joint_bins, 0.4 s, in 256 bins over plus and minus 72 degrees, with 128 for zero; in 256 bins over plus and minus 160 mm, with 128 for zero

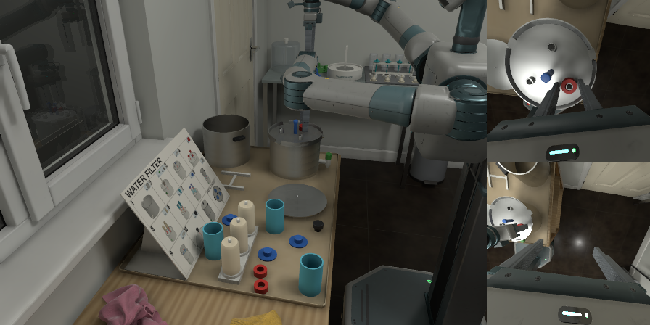R joints 130 65 -108 98 -71 106 -147, 525 -471 404, 0 0 -100, 0 -100 0, 128. L joints 89 -12 -89 79 -91 90 -72, 508 -226 173, 0 0 -100, 28 -96 0, 48. Torso joints 700. Base. Camera 362 1202 790, 24 -84 -48, -97 -25 -3

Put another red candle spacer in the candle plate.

128 128 128 128 128 128 128 255 136 130 135 130 135 134 128 95 128 128 128 128
